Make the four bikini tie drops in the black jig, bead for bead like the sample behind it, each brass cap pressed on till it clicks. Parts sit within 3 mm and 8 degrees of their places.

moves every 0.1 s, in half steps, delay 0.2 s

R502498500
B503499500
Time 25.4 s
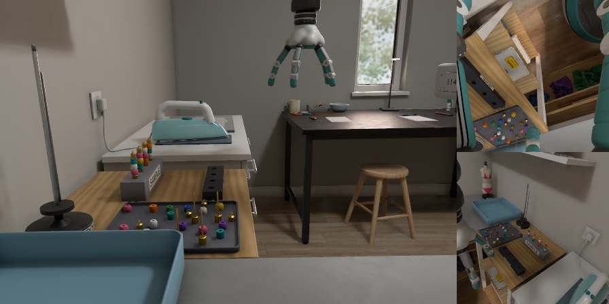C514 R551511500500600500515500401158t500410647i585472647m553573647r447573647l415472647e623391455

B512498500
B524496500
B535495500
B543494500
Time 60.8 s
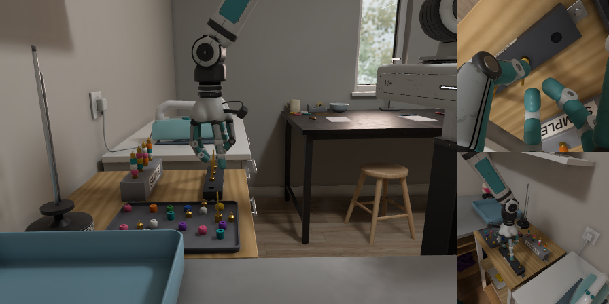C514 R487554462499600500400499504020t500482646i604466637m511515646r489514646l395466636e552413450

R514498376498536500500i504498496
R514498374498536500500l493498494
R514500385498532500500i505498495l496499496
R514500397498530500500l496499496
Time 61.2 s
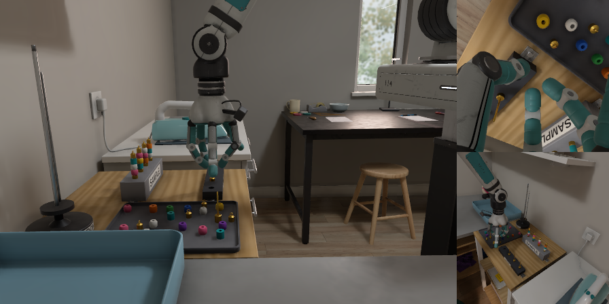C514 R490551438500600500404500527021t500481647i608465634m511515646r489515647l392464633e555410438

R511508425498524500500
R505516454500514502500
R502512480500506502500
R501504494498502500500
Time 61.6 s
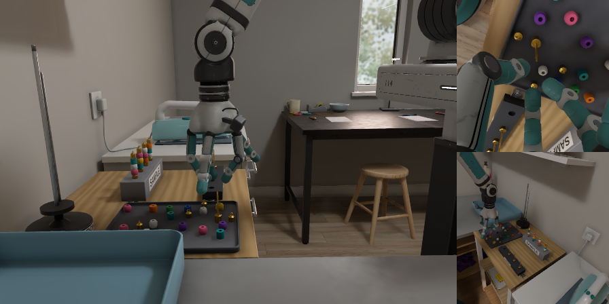C514 R493553415500600501413500549021t500481647i612463629m511515646r489515647l390464632e555410427

hold
hold
hold
hold
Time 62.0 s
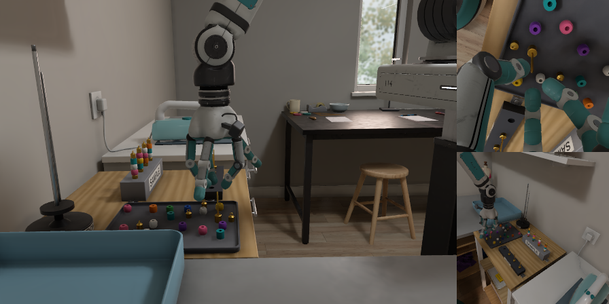C514 R492554413500600500413500550021t500481647i613463629m511515646r489515647l390464632e554411425

hold
R503498505
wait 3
R500518502500502500500
R500542502
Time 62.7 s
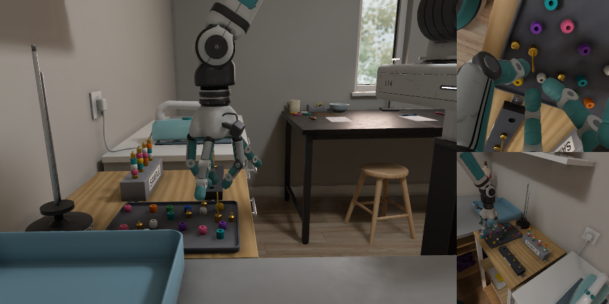C514 R493554413500600500413500550021t500481647i613463629m511515646r489515647l390464632e554411426

R502558502500502500500
R502562502
R502554502
R502538502t500502500m500499501r501498500l497499497
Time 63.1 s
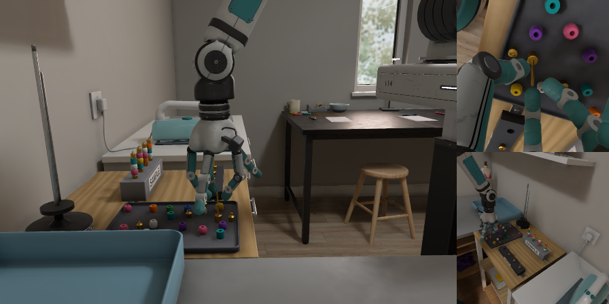C514 R492560413500600500414500551021t500481647i613463629m511515646r489515647l390464632e550416425

R502522502t500505500m498497501r503496500
R502512500t500505500m497496500r503496500
Rt500505500m496495500r503496500
Rt500503498i499500501m497497498r503497498l498499498
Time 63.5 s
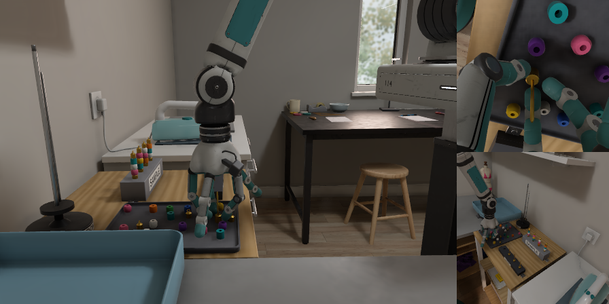C514 R492571413500600500414500551018t500483647i613463629m511514647r490514647l390464632e545422424

R502498502t500508496i496502504m496494496r505494496l500500499
Rt500511493i494502505m494492493r507491493l503501503
Rt500511493i494502505m494492494l506502505
Rt500511493i494502505l506502504
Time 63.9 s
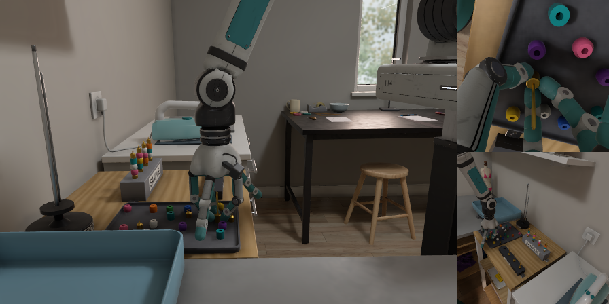C514 R492572413500600500414500551010t500487646i612463630m508511647r492510647l391464632e545423424

R502496502i494502505l505502504
R502486502i494502504l505502504
R502474502i494502504l506502504
R502466502i494502504l502501501
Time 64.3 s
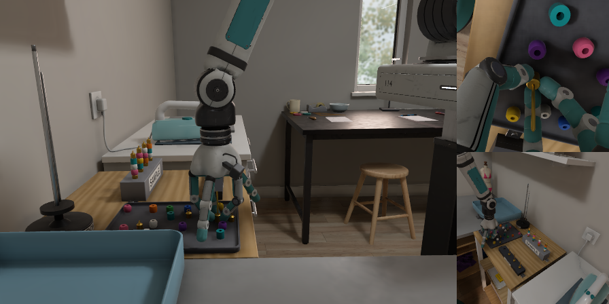C514 R492572413500600500414500551009t500488646i604466636m508510646r493510646l398467638e545423424

R502466502i493502504
R502478500i493502504l502501501
Ri494502503l505501503
Ri495502502m494492494
